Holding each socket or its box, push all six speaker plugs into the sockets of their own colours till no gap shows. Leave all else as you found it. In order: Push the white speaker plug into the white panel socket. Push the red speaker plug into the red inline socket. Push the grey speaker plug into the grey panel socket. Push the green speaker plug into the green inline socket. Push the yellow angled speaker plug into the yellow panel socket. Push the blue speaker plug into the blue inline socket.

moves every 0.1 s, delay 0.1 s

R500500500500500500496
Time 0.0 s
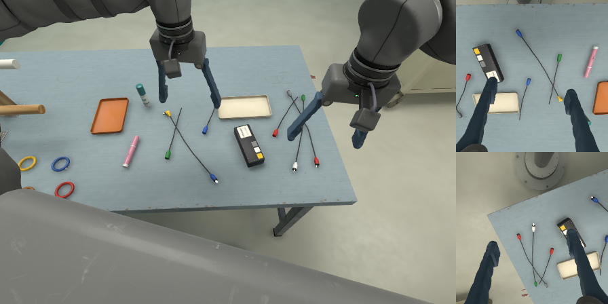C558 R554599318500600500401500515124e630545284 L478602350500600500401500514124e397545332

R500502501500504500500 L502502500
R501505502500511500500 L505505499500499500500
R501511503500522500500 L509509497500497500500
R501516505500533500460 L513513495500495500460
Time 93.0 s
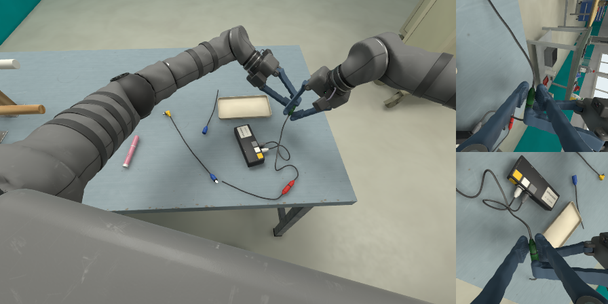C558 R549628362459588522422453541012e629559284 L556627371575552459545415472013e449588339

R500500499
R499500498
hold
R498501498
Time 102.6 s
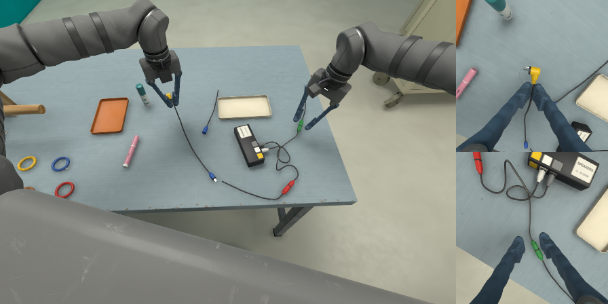C558 R563638361476597493429488569028e618555295 L458631378499600502590499544003e391560328

R490481478476534522500 L562469481503502501500
R489483481474533521500 L563475477504502501500
R487485483472531520500 L564482472505503501500
R485486486469529519500 L562490466505504501500e544492520
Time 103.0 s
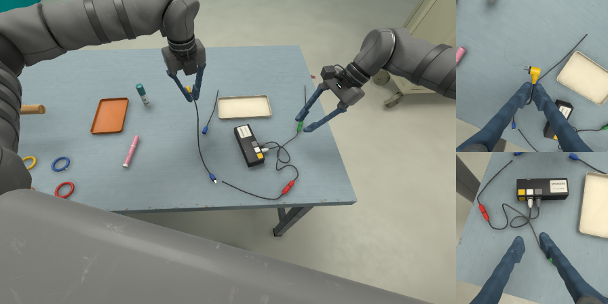C558 R559631354450585484463495593028e625561288 L477621373498600506591499542003e402556335

R484487488468527519500 L560497462505505502500
R483488491466525518500 L558503458505505502500
R482489492464523517500 L557508456505505502500
R481491495462521517500 L556510455505505502500
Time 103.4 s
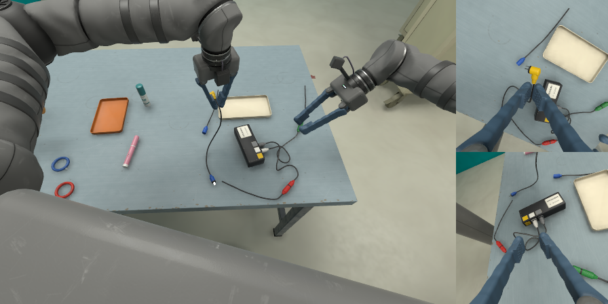C558 R555627349428565477492524597028e626568286 L497618361496599513592499538003e416554341

R479491496461519516500 L555511454505505503500
R479492497460516516500 L555511454506505503500
R478492497459514515500 L554511455506505503500
R477492498458511515500 L546509461505505502500
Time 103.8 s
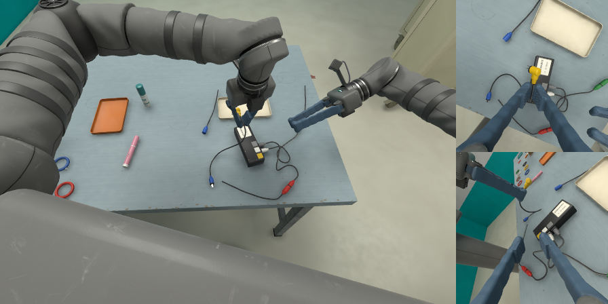C558 R548624348412540472504562578028e623576287 L514622347494598519594500533003e436555345

R474492497458508515500 L536507469503504502500
R468493495462505513500 L522504481
R464495493469503510500
R469497493480502507500
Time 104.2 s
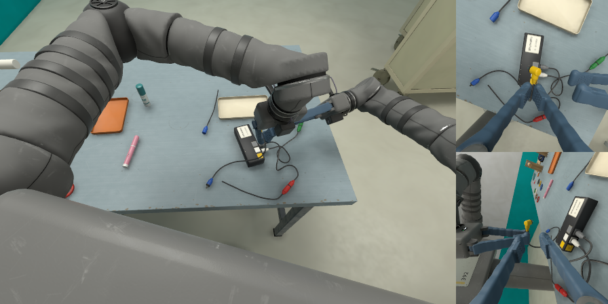C558 R540621347405511470498591542028e616586289 L527624336492597524596501529003e453555345

R477498494489501504500
R488499496
hold
L500500500
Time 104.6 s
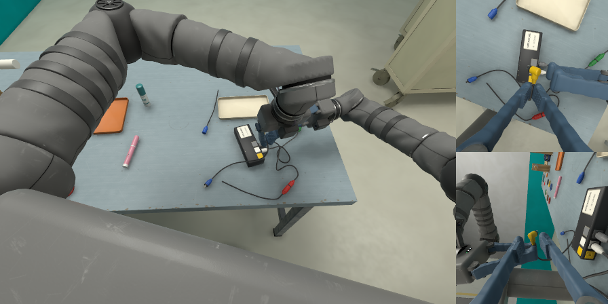C558 R532621345404500470492597525028e613590289 L528624335492597524596501528003e454555345

hold
hold
hold
hold
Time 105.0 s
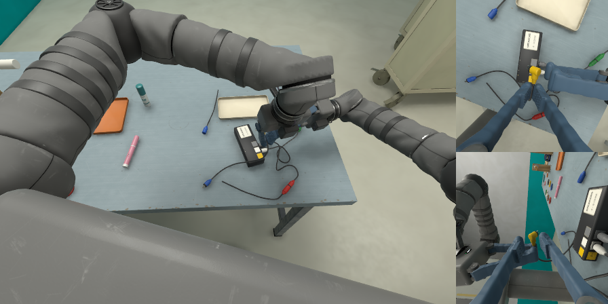C558 R531620345404500471492597525028e613590289 L528624335492597524596501528003e454556345

hold
hold
hold
hold
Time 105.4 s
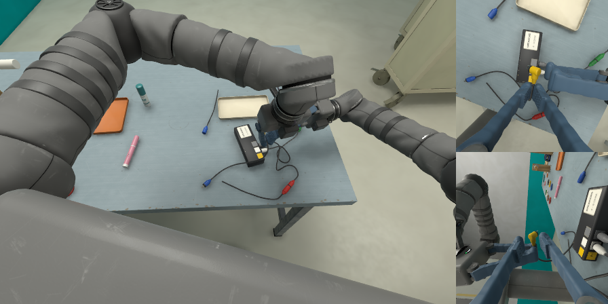C558 R531621345404500471492597525028e613590288 L528624335492597524596501528003e454556345

hold
hold
hold
hold
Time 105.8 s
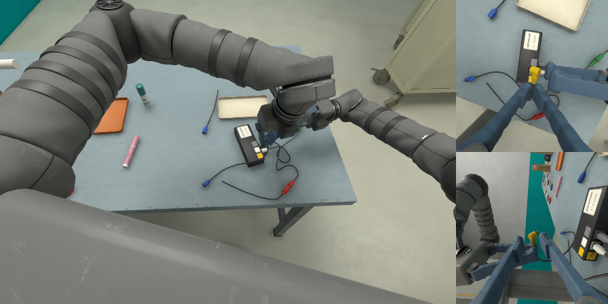C558 R531621345404500471492597525028e613590288 L528624335492597524596501528003e454555345

hold
hold
R499499500502501494500
R498498500504503486500
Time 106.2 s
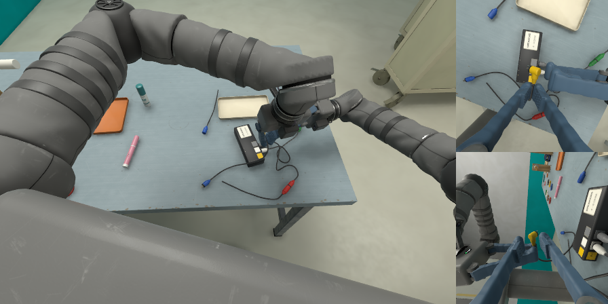C558 R531621345404500471492597525028e613590288 L528624335492597524596501528003e454555345

R497496500506505476500e532464491
R497495500508508468500
R497494500510510463500
R498493500511511462500
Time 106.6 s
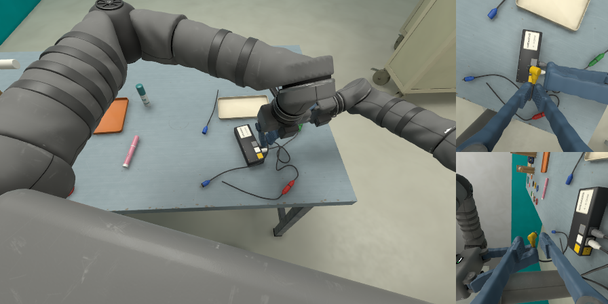C558 R531619341406522474513594530028e623581284 L530623332492597523596501529003e455554341

R499493500511511467500
R500494501509509474500
R500496501506506484500
hold
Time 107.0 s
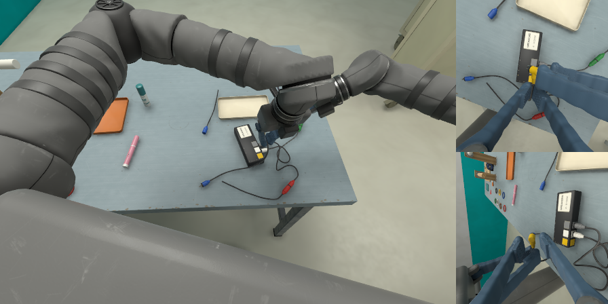C558 R530618344419558490551578536028e629564284 L528624335492597524596501528003e454556345

hold
hold
hold
hold
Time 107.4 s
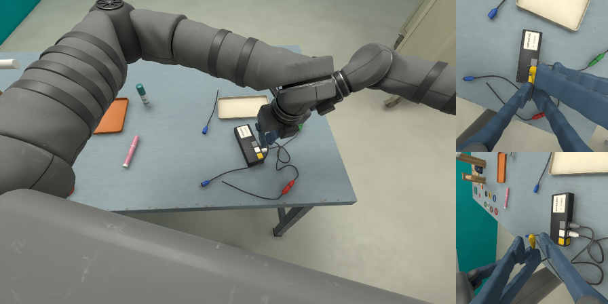C558 R530617345423563494557573536028e630560284 L528624335492597524596501528003e454556345

R495504499500500500494
R491508498
R488510497
R488510498
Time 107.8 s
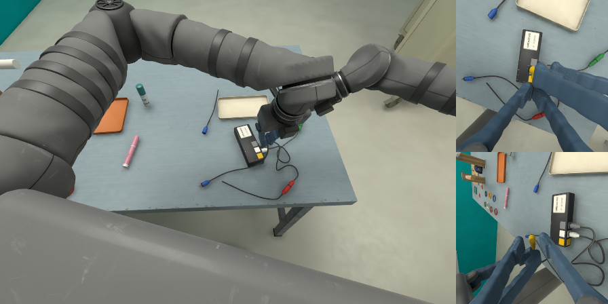C558 R528618345423563494557573536022e629561284 L528624335492597524596501528003e454555345

R490508499
R493506500
hold
hold
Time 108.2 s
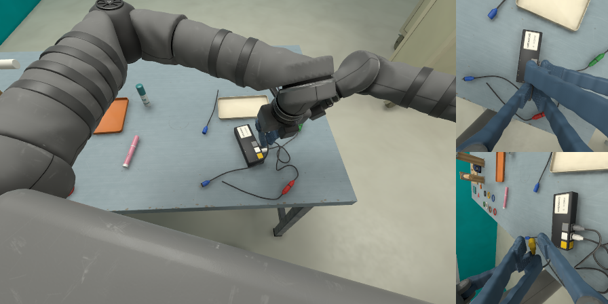C558 R525621344423563494557573536022e628563285 L528624335492597524596501528003e454555345

hold
R499500500500499500478
hold
hold
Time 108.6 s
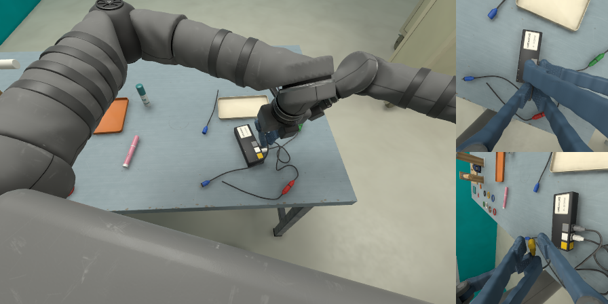C558 R525622344423563493557573537022e627563286 L528624335492597524596501528003e454555345

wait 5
L500500500500500500511
hold
hold
hold
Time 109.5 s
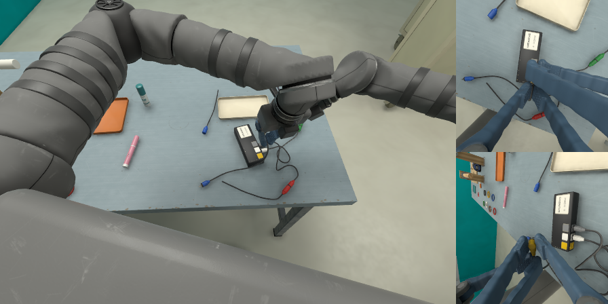C558 R524621344423563493557573537012e627563286 L528624335492597524596501528003e454555345

hold
hold
L501499499
L502497496
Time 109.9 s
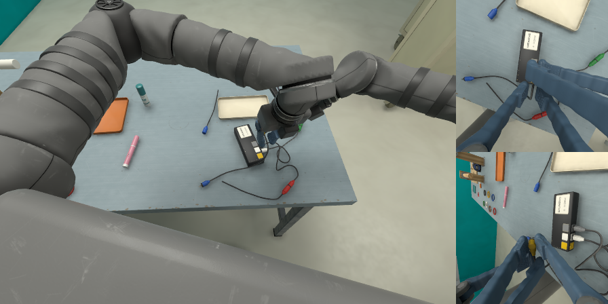C558 R524621344423563493557573537012e627563286 L528624335492597524596501528014e454555345

L502492493
L503486490
L503480489
L504474488
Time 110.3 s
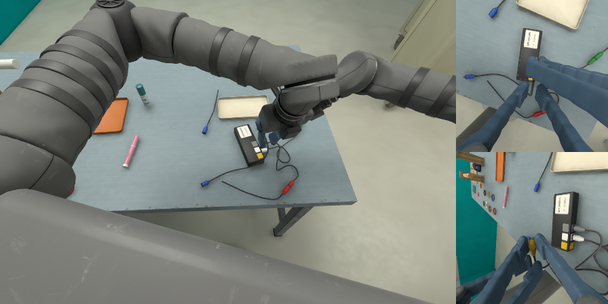C558 R524621344423563493557573537012e627563286 L529622333492597524596501528014e455554345

L497475492499500499500
L485483498497500498500
R502500499498502501500 L468492507493500496500
R505499497494503503500 L452499513489500494500
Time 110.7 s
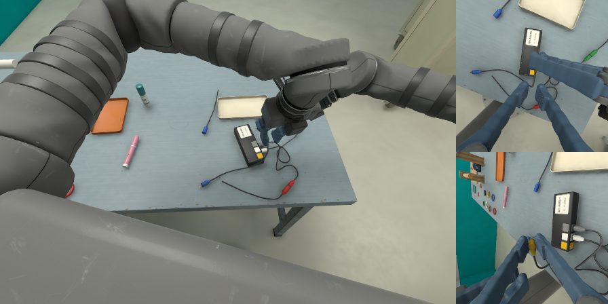C558 R526620341423563492556573538012e629562284 L530614327493597523596500529014e456549341

R510498495488506505500 L445506522487500494540
R516497492481508507500 L449516533487499494540
R520496491475510508500 L464527543488499496540
R522495490472511508500 L482538549490499499540
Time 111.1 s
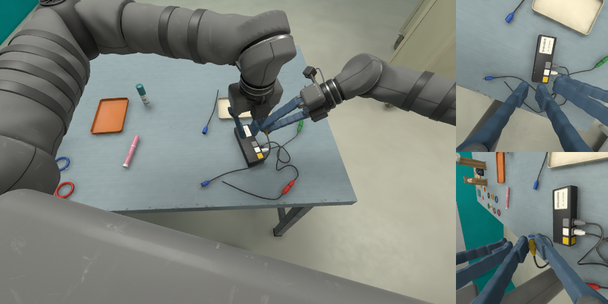C558 R527621343420559491556579526012e629565284 L513616337500599511596497528014e431555345

R520495491473510508500 L501546546493500500540e501529498
R518496492478508506500 L518553537496500501530
R512497495484505505500 L527553525
R507499497 L528546514
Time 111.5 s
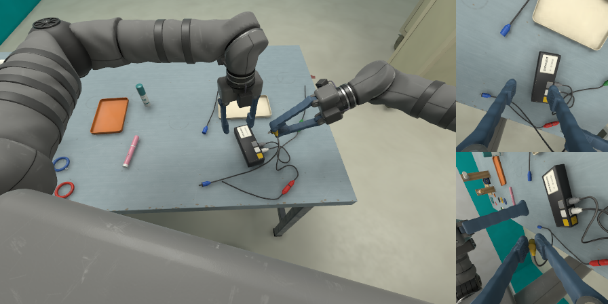C558 R534620340414548485550587495012e632567280 L510629351501600500596499529070e427564343

L522533506
R501499499 L514519502
hold
hold
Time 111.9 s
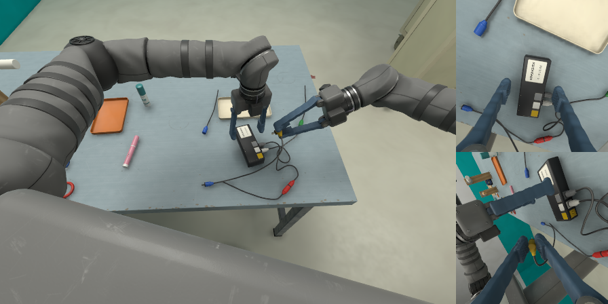C558 R535619339412545483547587487012e632568279 L518641355500600500596500529078e435571343

R500500500
hold
hold
hold
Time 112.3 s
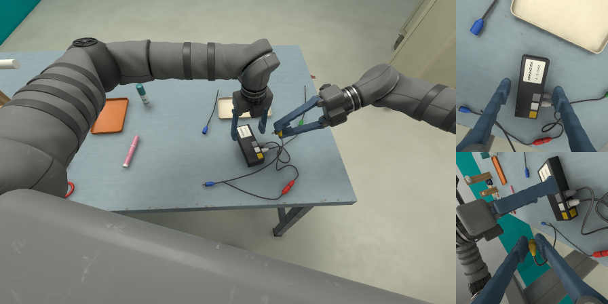C558 R535619339412545483547587488012e632568279 L518642355500600500596500529078e436571343

hold
hold
hold
hold
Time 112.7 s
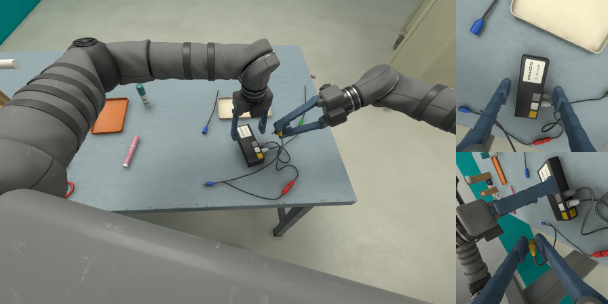C558 R535619339412545483547587488012e632568279 L518642355500600501596500529078e436571343

hold
hold
hold
hold
